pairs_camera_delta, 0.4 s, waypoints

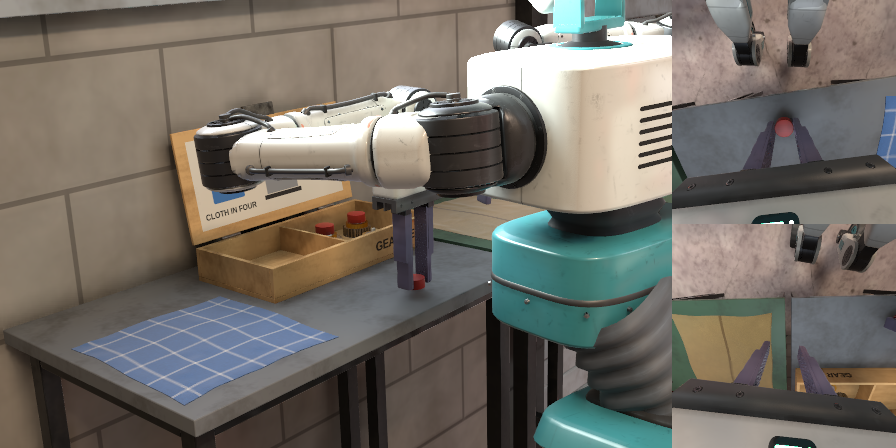R 276 -54 1566, -5 91 40, -80 20 -56, 52. L 120 81 1395, 5 96 27, -69 23 -69, 32. Base. Camera 486, -5 -96 -27

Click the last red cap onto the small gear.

R: position x=+0 y=+0 z=+0 rotation rx=+0.0 ry=+0.0 rz=+0.0 | L: position x=-16 y=-59 z=+45 grip=-32 | base forward=+0 left=+0 turn_left=+0.0
